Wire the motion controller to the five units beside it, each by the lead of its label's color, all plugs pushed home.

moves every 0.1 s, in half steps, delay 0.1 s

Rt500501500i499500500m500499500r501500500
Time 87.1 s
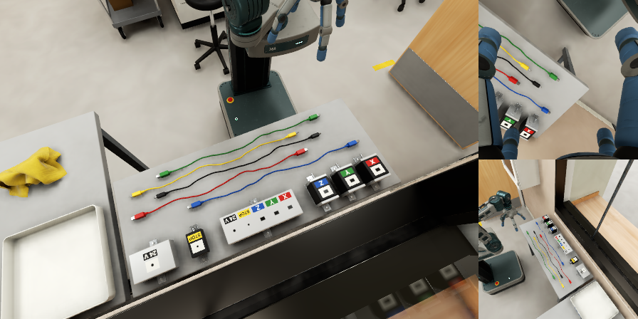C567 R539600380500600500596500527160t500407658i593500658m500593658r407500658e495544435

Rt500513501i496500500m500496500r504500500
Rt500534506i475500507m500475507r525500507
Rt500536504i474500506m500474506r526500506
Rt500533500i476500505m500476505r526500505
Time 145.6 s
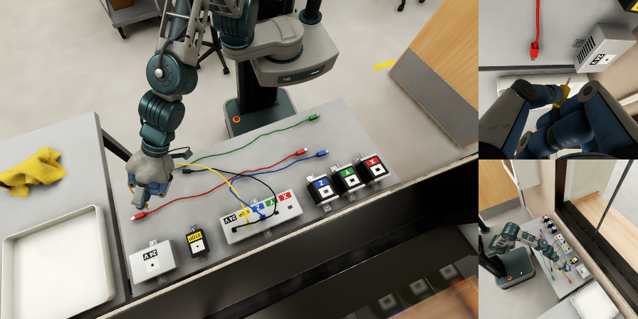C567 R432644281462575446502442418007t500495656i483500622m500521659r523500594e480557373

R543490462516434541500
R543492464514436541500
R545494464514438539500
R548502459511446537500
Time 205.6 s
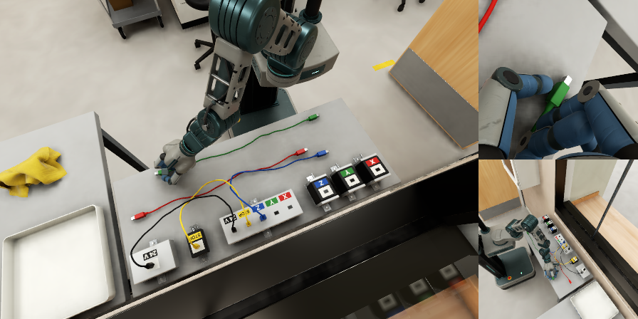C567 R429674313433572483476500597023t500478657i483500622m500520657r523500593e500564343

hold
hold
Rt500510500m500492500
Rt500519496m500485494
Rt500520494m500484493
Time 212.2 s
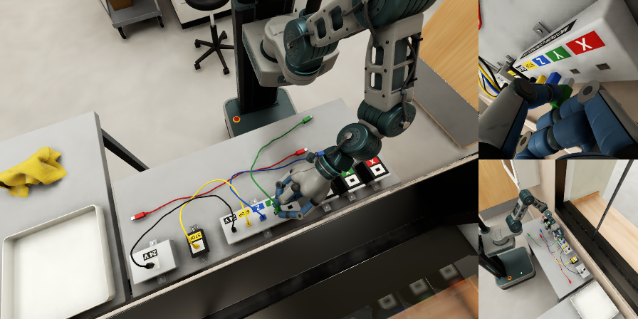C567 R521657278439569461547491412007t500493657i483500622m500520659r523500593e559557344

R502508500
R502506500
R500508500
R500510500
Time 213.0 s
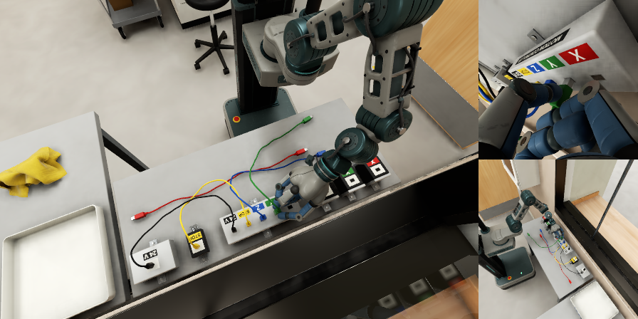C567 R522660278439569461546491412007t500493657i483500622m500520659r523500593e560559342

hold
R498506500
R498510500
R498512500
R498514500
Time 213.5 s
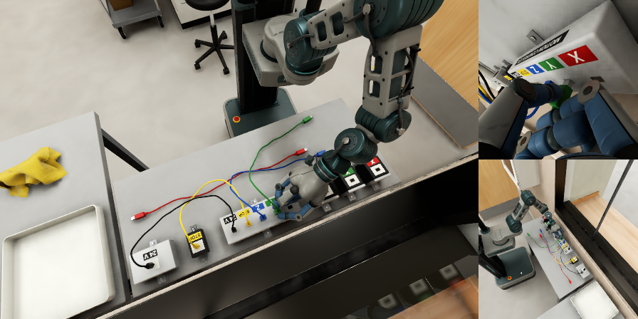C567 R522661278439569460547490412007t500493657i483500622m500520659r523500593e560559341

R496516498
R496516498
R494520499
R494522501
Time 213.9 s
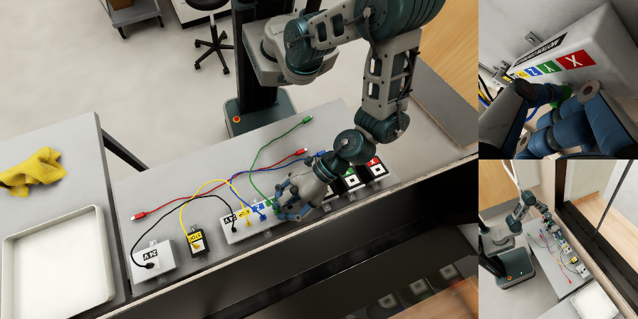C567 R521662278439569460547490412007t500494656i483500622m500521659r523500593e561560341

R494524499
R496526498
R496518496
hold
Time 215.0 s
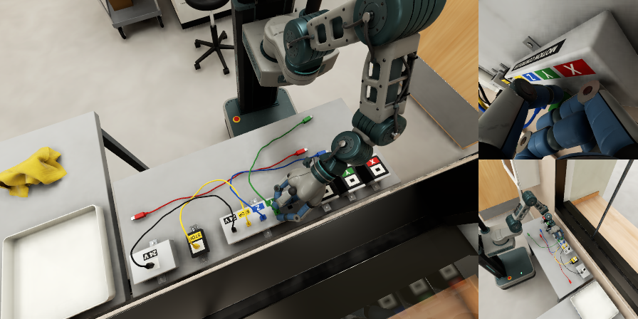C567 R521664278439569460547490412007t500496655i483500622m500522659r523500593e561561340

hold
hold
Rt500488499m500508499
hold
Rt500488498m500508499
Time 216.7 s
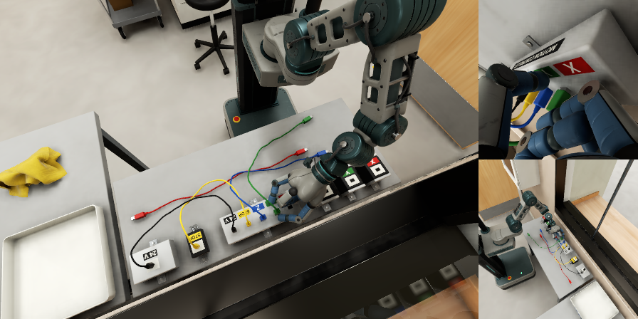C567 R521663278439569461546491412034t500471657i483500622m500524658r523500593e561561340

R506496483508510499500t500501499
R505486489508510501500t500505502
R500476496508508501500
R498472498508508499500t500503502
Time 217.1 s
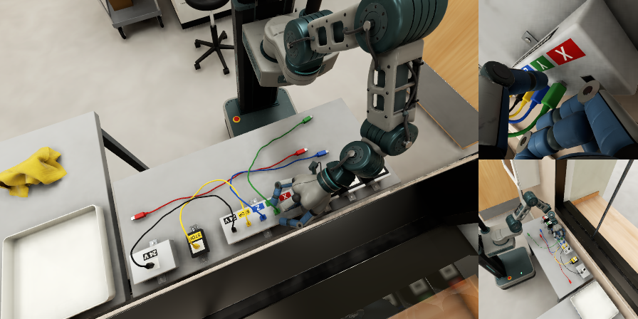C567 R522661275436571470540497408033t500472657i483500622m500524658r523500593e562563338

R496474500506508499500
R496478500
hold
R500494498500500500500
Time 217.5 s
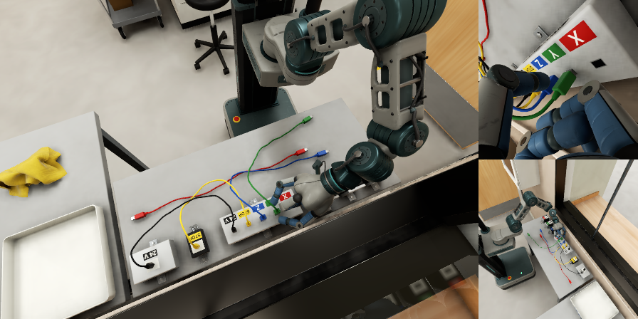C567 R521657275436572474537500407031t500473658i483500622m500523657r523500593e561562339

Rm500502500
Rm500503500
R502500498t500511500
Rt500515500m500492500
hold
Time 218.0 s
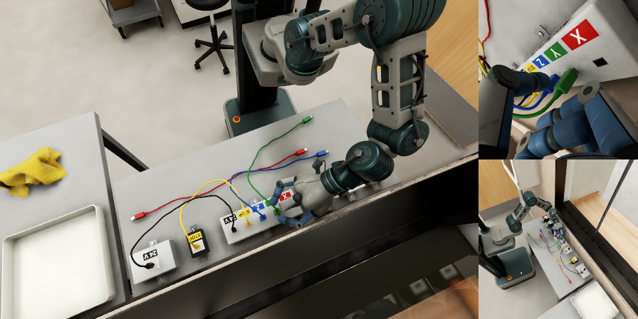C567 R521657275436572474537500407025t500479658i483500622m500523657r523500593e561562339

hold
Rt500504499m500496500
Rt500505499
Rt500506498
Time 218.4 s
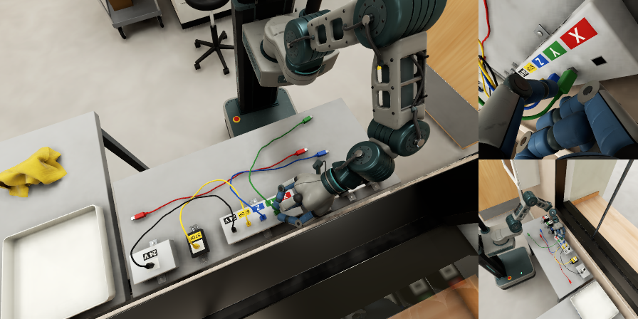C567 R522657275436572475537500407008t500488658i483500622m500515657r523500593e561562339

hold
hold
R502500498500500500500t500503498
Rt500502498
Rt500500498
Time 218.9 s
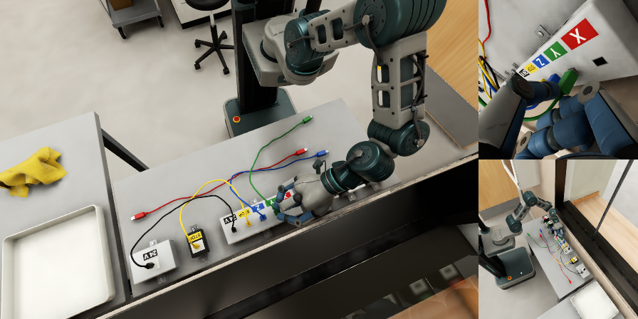C567 R521656275435572475537500407005t500490657i483500622m500514657r523500593e561562339

Rt500499498
Rt500498499
R500504500t500499501
R500508500t500499503
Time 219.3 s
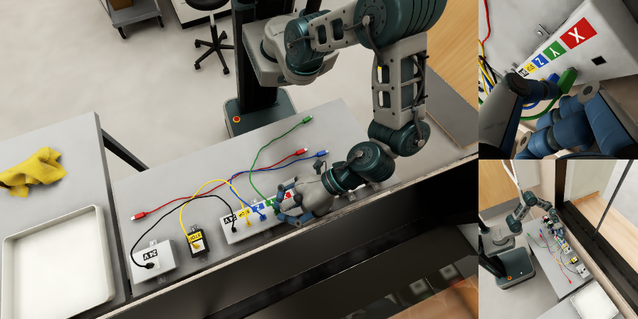C567 R522657275436572475537500407008t500487656i483500622m500514657r523500593e561562339

R500510500t500500504
R500512498t500502503
R500512498t500505500m500497500
R500510500t500509496m500495500
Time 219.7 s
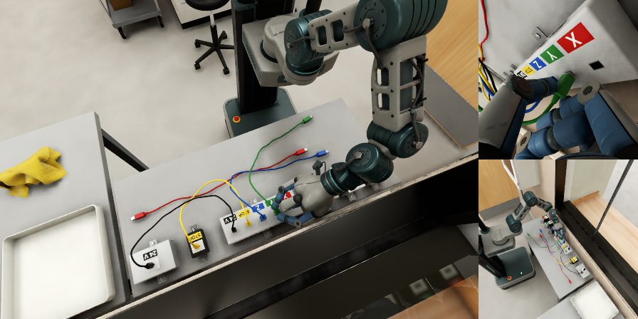C567 R522658275435572475537500407011t500485661i483500622m500515658r523500593e561563338

R500510500t500511492
R500510498t500507493m500493499
R502510498t500504493
R504510498t500506492
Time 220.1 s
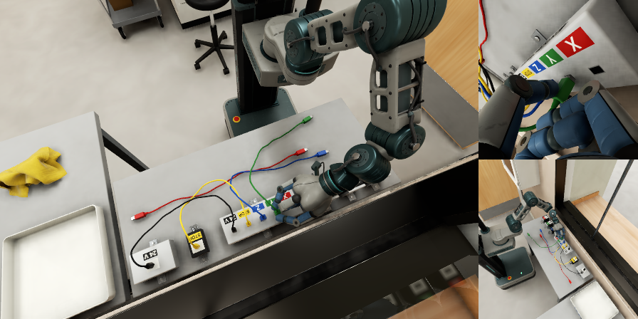C567 R521660275435572475537500407009t500487657i483500622m500515660r523500593e561563337

hold
hold
R502502498
hold
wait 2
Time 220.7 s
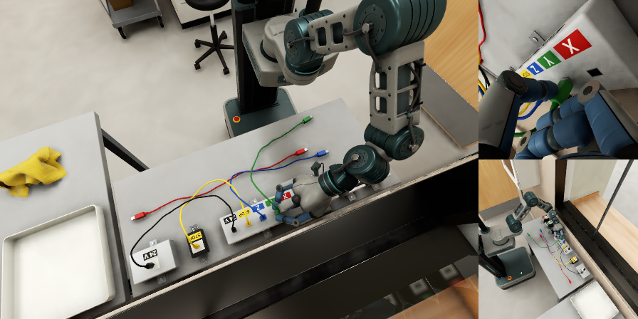C567 R521660275436572475537500407009t500487654i483500622m500515660r523500593e561564337

hold
R502500500
hold
R502500498
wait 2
Rt500493500m500504500
Rt500489500m500506500
Rt500487499m500508500
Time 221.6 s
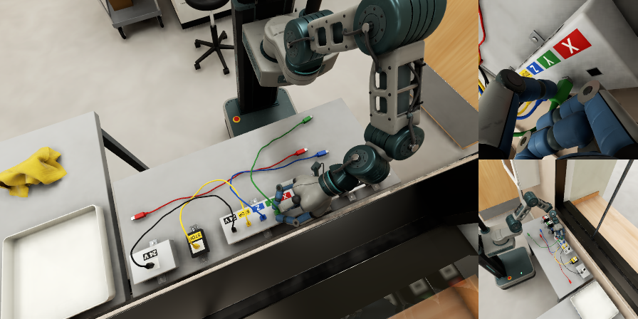C567 R521660275436572475537500407014t500483654i483500622m500516660r523500593e561564337

Rt500494501m500503500
Rt500501502m500500499
Rt500504503m500498498
Rm500499498
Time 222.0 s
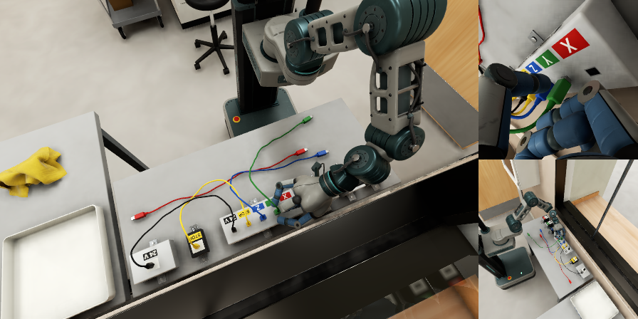C567 R522660275436572475537500407025t500476655i483500622m500520660r523500593e561564337

hold
Rt500500501
Rt500500501
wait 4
R502496500
R502492498
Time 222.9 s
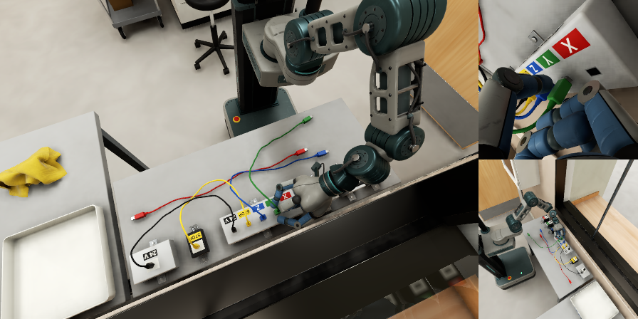C567 R522660275436572475537500407023t500478658i483500622m500520658r523500593e561564337

R500488498
R500484500
R500484502
R500486500
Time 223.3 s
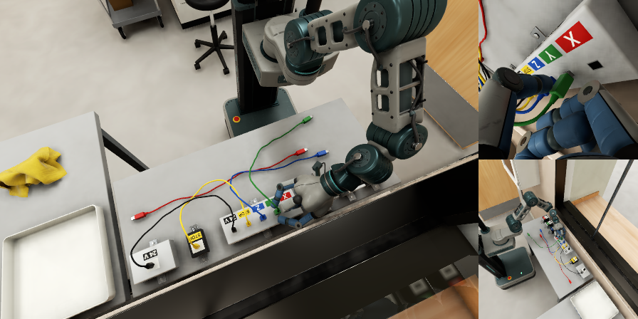C567 R522658275436572475537500407023t500478658i483500622m500520658r523500593e561562339

hold
R500498500
Rm500501499
hold
Rt500510500
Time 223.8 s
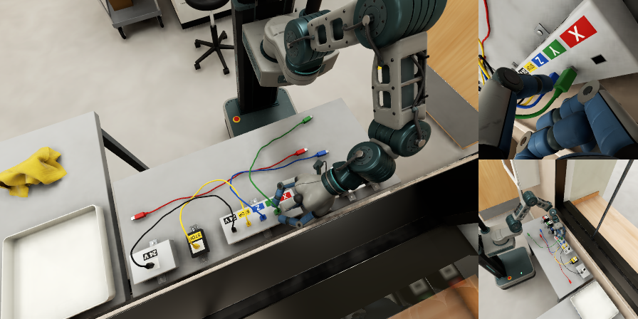C567 R522656275436572475537500407022t500478658i483500622m500520658r523500593e561562339

Rm500492500
hold
Rt500504499
Rt500505499m500496500
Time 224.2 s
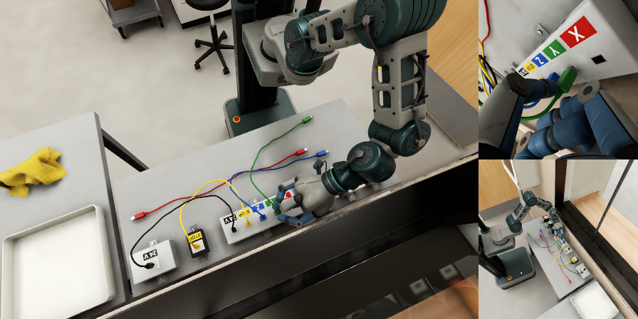C567 R522656275436572475537500407009t500486658i483500622m500515657r523500593e561562339

Rt500507498
Rt500507498
Rm500497499
Rt500505497m500495499
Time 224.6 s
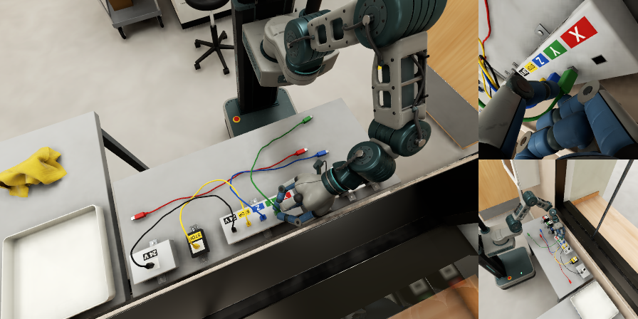C567 R522656275435572475537500407004t500489658i483500622m500512658r523500593e561562339

Rt500504497
Rt500502496
Rt500502496
Rt500502497
hold
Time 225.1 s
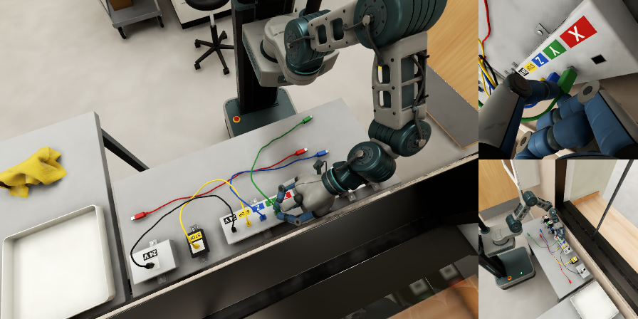C567 R522656275436572475537500407003t500488656i483500622m500511658r523500593e561562339

R500504500
R500508500
R500512500
R500514500t500500503
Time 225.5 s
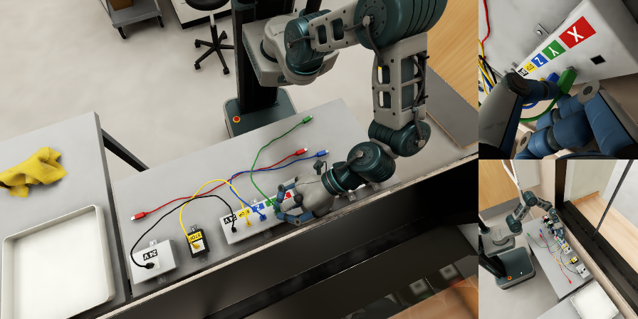C567 R522657275435572474537500407003t500488655i483500622m500510658r523500593e561562339

R500518500t500500504
R500520500t500503504
R500524500t500501504
R500526498t500499502
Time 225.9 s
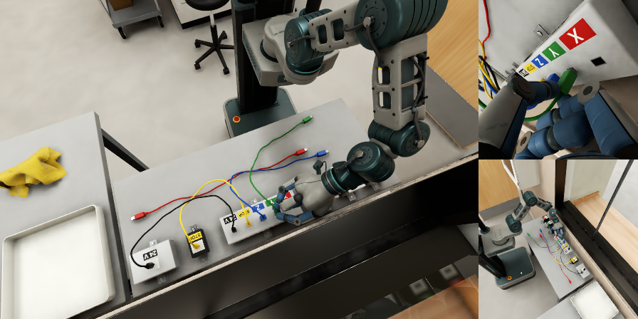C567 R522657275435572475536500407003t500489659i483500622m500512659r523500593e561562338

R502522496t500498499
R499524494
R499524494
Rt500501498
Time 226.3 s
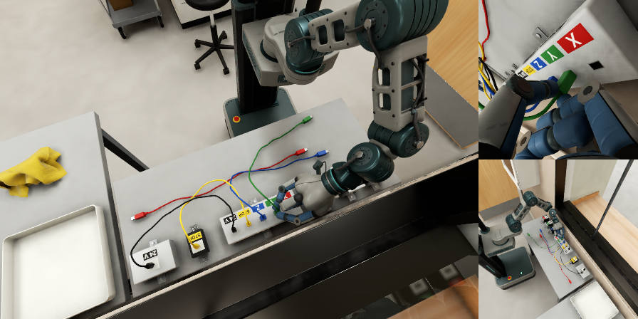C567 R522658275435571474536500407003t500487659i483500622m500510658r523500593e562563338

Rt500502497
Rt500502497
Rt500504497
Rt500506498
R500518498t500508499
R500514498
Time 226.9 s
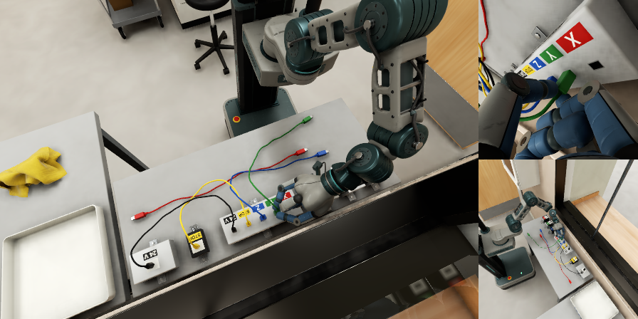C567 R522658275435571474536500407003t500487657i483500622m500510658r523500593e562563338

R500510498
R500506496
R500504496
R500504496t500500499
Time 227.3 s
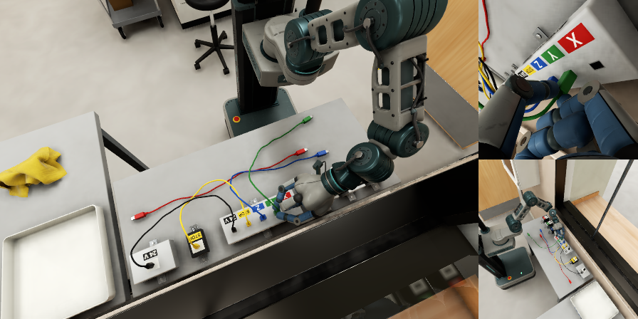C567 R522658275435572475537500407003t500488658i483500622m500511658r523500593e561563338

hold
R500504496t500501498
Rt500503498
Rt500492499m500509500
Rt500487498
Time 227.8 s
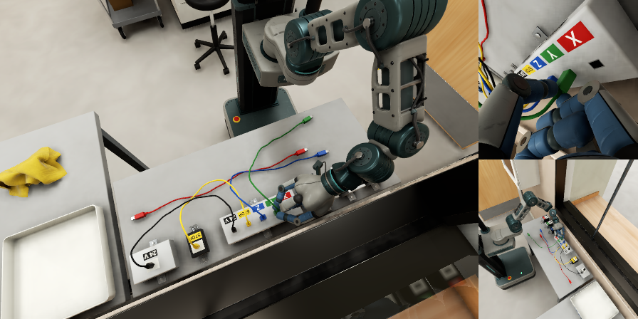C567 R522658275435572475537500407004t500487657i483500622m500510658r523500593e561563338

Rt500488497
Rt500492500m500507500
Rt500500502m500503500
Rt500504503
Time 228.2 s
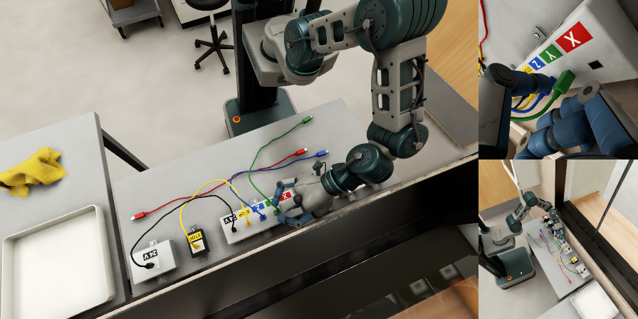C567 R522658275436572475537500407028t500473656i483500622m500520658r523500593e561563338

hold
Rt500503500
hold
hold
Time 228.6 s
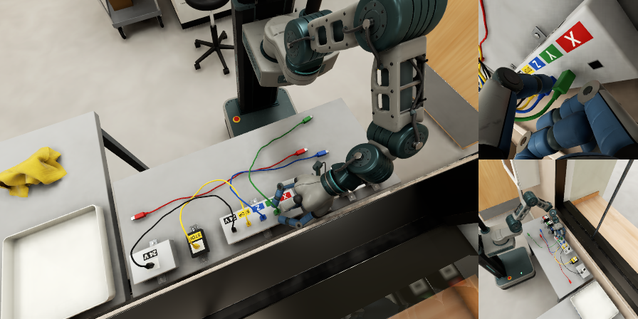C567 R522658275436572475537500407023t500478657i483500622m500520658r523500593e561563338

R502498500
R508492499
R514482501
R520470504m500500499
R519454508494506499500
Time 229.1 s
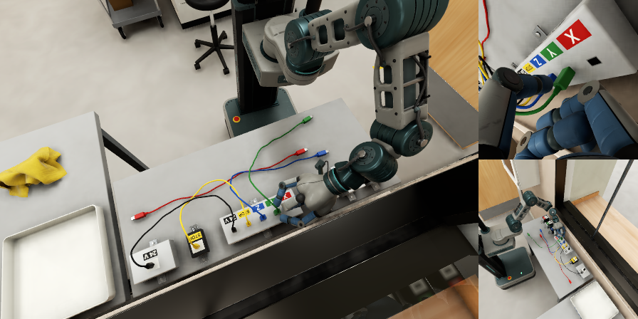C567 R523656275436572475537500407021t500478657i483500622m500518657r523500593e562562339

R511442513487514495500m500504500
R488434523479524492500m500507501
R463430532471534489500m500504501
R441426538460544486500m500500501
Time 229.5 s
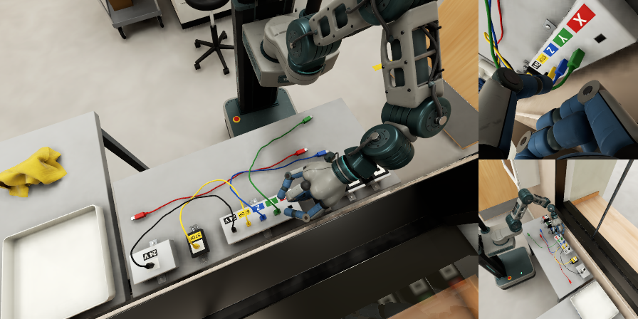C567 R522642280436572474521485404025t500478657i483500622m500523657r523500593e559553349

R427424539454552482500m500498500
R419428538452554480500
R417434534452554480500m500498500
R416448526452556480500
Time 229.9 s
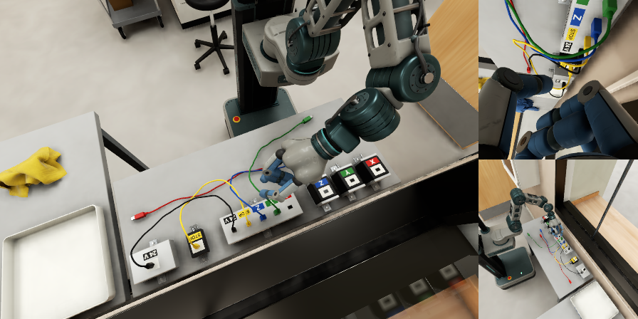C567 R506626288436572474481452414023t500478657i483500622m500521658r523500593e549546362

R417462514452556480500
R416480500452556480500
R417494490450556481500
R416504484450556481500
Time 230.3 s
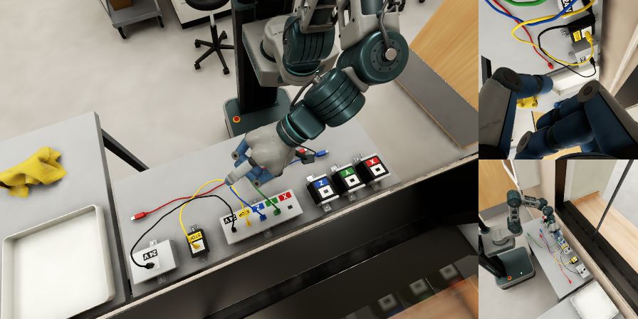C567 R490621289436572475447434446023t500478657i483500622m500520658r523500593e543545366

R416506482450556481500
R416506480450554481500
R416506482448554481500
R416508482448556481500
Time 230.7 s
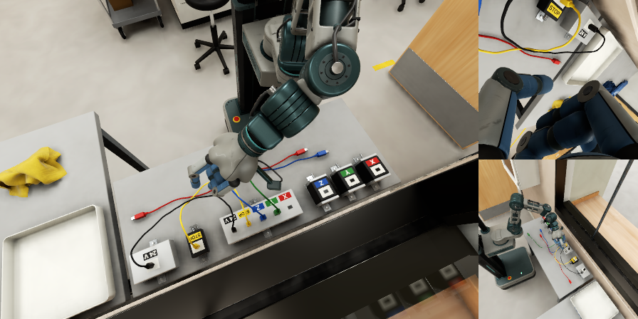C567 R473622285436572475426433497023t500478657i483500622m500520658r523500593e536546361

R418508482450556481500
R418508482450554481500
R418510484450552483500
R420522485454550482500
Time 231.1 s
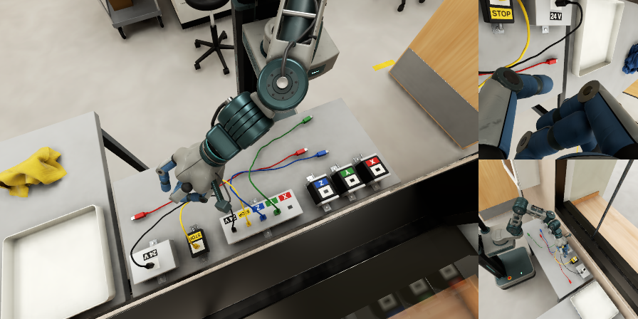C567 R453625281436572474429456555023t500478657i483500622m500520658r523500593e525549354

R424538487458544484500
R427560491465538487500
R431576496471532489500
R434590498475526490500
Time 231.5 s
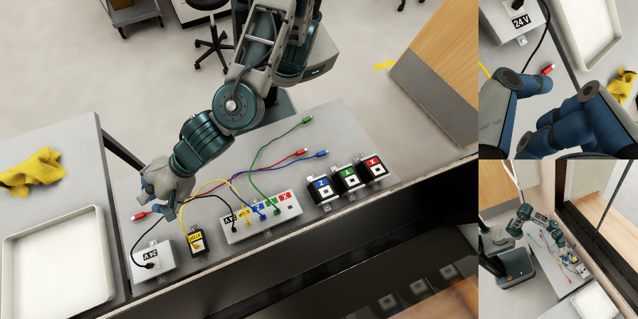C567 R439634279436572475445479580023t500478657i483500622m500520658r523500593e517553348

R438596500477522492500
R446598503481518494500
R456590502484516496500
R468576501488512497500
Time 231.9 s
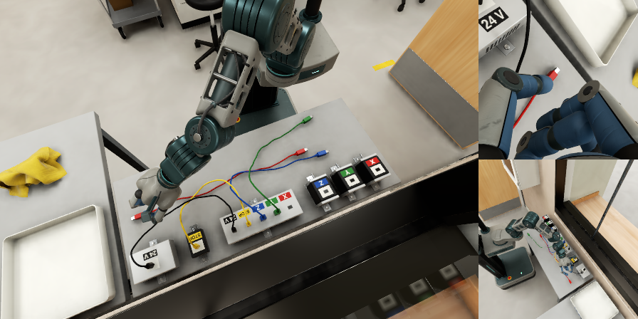C567 R426654279436572474458495591023t500478657i483500622m500520658r523500593e505562340

R482558500492506497500
R494538501
R498520500
R500510500
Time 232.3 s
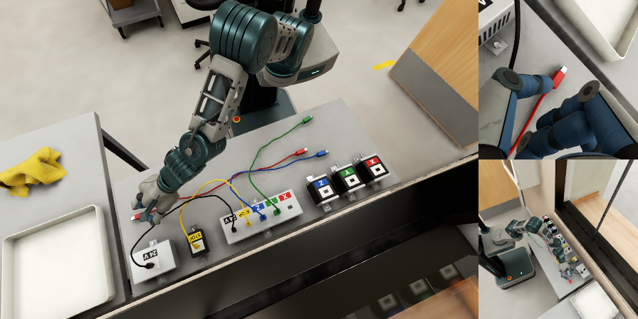C567 R422665279436572474462500593023t500478657i483500622m500520658r523500593e499570336

hold
hold
hold
R494506499
R486514495500502500500
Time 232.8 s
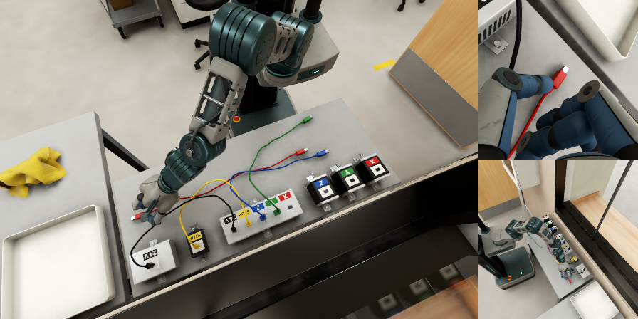C567 R422665279436572474462500592023t500478657i483500622m500520658r523500593e498571336

R479520494
R479522492
R481524494
R481524494500500502500
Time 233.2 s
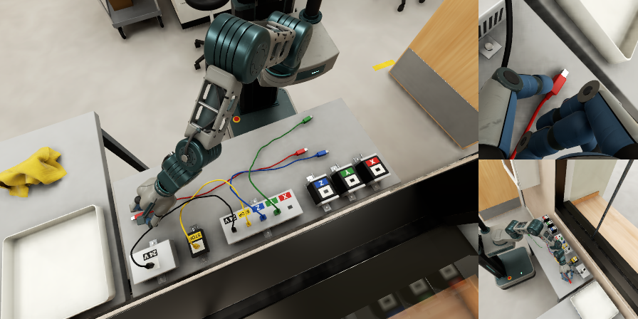C567 R418670278436572474463500593023t500478657i483500622m500520658r523500593e495576334

R486520495
R492516497
R496510498
hold
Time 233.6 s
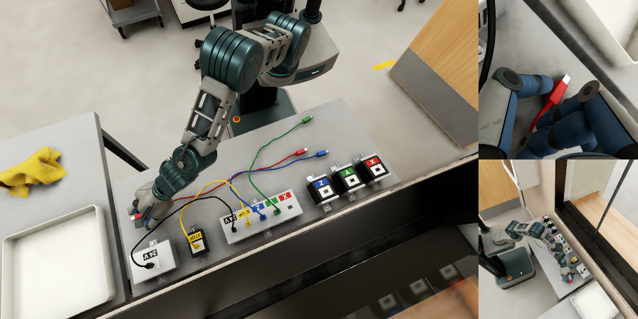C567 R415674277435572475463500593023t500478657i483500622m500520658r523500593e493579333

hold
R502500500
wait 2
Rt500510500m500491500
Rt500519496m500484494
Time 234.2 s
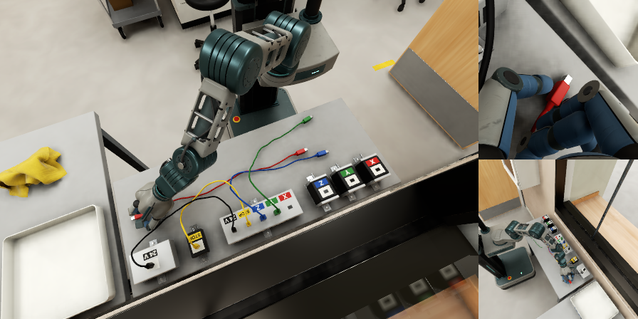C567 R415674277435572474463500593022t500478657i483500622m500520658r523500593e493579332

Rt500520494m500483492
Rt500520491m500482490
Rt500523488
Rm500479489
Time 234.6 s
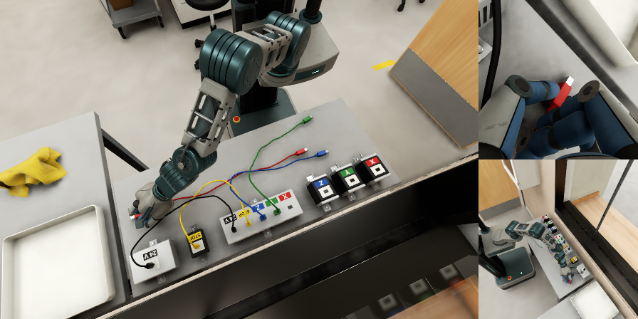C567 R415674277435572474463500593008t500489657i483500622m500516658r523500593e493579332

Rt500519489m500477487
Rt500516491m500474486
hold
hold
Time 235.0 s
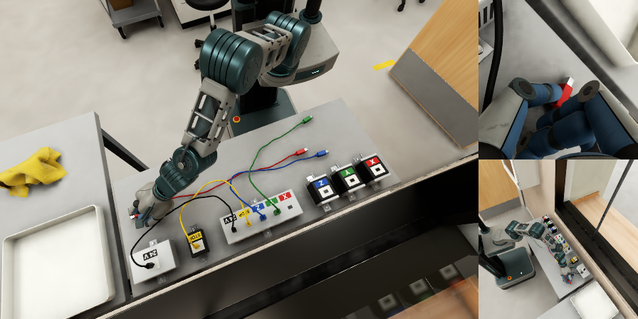C567 R416674277435572474463500593008t500493657i483500622m500519660r523500593e493579332

R498496500
R498488500
R500478500
R502470500
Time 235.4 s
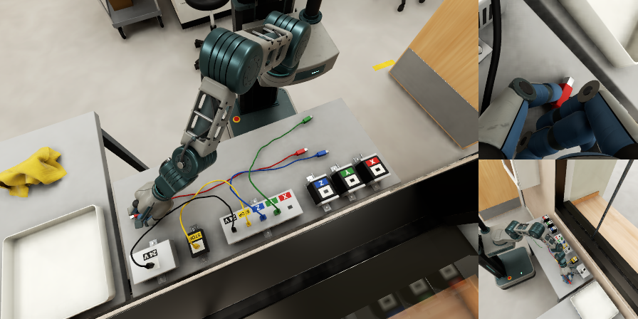C567 R415673277435572474463500593008t500493657i483500622m500520660r523500593e493579333

R500466500
R498466500
R500476500
R500482500
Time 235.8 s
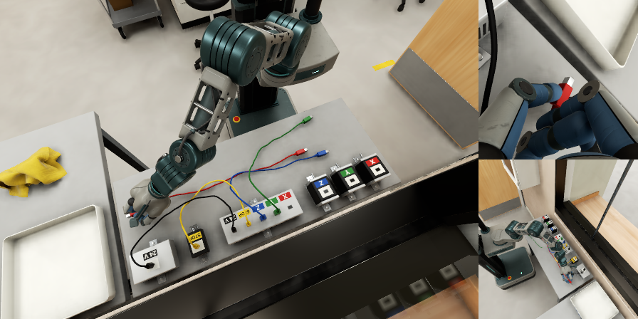C567 R415666277435572474463500593008t500493657i483500622m500520660r523500593e494575335

hold
R500496500
hold
hold
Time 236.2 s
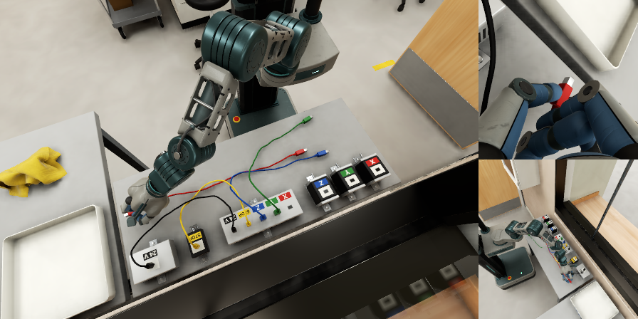C567 R415664277435572474463500593008t500493657i483500622m500520660r523500593e495573335

R506494501504496502500
R514486501510488503500
R526476502519478506500
R536466503527468512500
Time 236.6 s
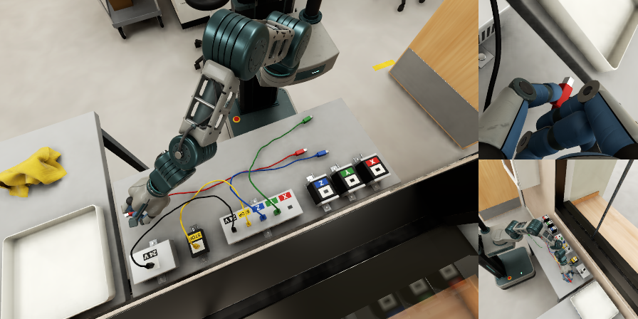C567 R417663277435572474459496591008t500493657i483500622m500520660r523500593e496572336

R550454501536456515500
R560444502542448518500
R565442504544444520500
R567442504544444520500
